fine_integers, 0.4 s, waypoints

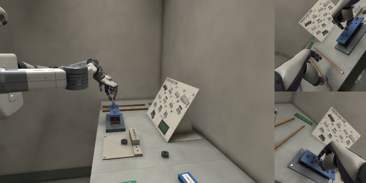R 601 144 934, 5 -1 -100, 99 -14 5, 0, tips 15 36 124, 16 58 125, 7 45 65, -10 42 58, -22 41 52. L 593 359 944, 0 0 -100, -88 48 0, 65, tips 15 -7 124, 23 -86 126, 7 -86 125, -10 -40 66, -21 -39 59. Base. Camera 431 -903 1209, 30 93 -22, 95 -31 0
60075,14395,93370,23471,20305,479,22,1526,3600,12420,1600,5771,12503,656,4473,6470,-969,4163,5766,-2167,4092,5230,59332,35892,94375,16036,-26969,32,6456,1474,-690,12436,2343,-8645,12554,657,-8647,12530,-959,-4035,6593,-2135,-3913,5934,0,0,0

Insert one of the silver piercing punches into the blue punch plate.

59937,14493,92844,23467,20310,479,51,1530,4327,12251,1693,5128,12305,651,4484,6475,-988,4102,5820,-2137,4094,5220,59334,35894,94378,16036,-26969,32,6414,1465,-714,12438,2323,-8681,12557,659,-8654,12551,-961,-4041,6550,-2128,-3871,5896,3,6,1
